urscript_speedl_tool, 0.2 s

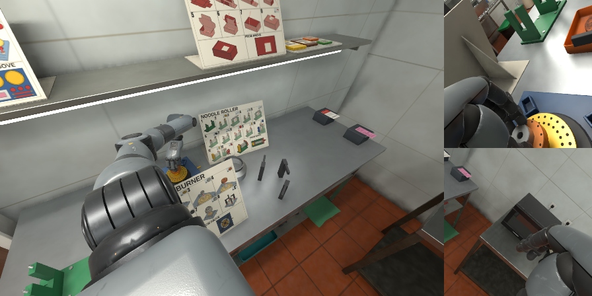R 567 182 -84, 0 100 0, 81 0 58, 96, tips 17 -13 122, 29 106 123, 6 107 125, -18 107 121. L -239 650 570, 0 100 -1, 6 1 100, 21, tips 18 -28 123, 25 -65 125, 6 -65 125, -14 -43 56. Base. Head 54 43. Camera 768, 0 68 73, 100 0 0

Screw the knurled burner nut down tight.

speedl(in_tool([0.000, 0.000, 0.000, 0.00, 0.00, 0.00]), a=5) # right
rq_move(0) # right
set_thumb([0.000, 0.000, 0.000]) # right
set_index([0.000, 0.000, 0.000]) # right
set_middle([0.000, 0.000, 0.000]) # right
set_ring([0.000, 0.000, 0.000]) # right
speedl(in_tool([0.000, 0.001, -0.002, 0.00, 0.02, -0.15]), a=5) # left
rq_move(194) # left
set_thumb([0.000, 0.006, 0.000]) # left
set_index([0.000, -0.007, 0.007]) # left
set_middle([0.000, -0.007, 0.007]) # left
set_ring([0.000, 0.000, 0.000]) # left
set_base([0.000, 0.000, 0.00])
set_head([0.00, 0.00])
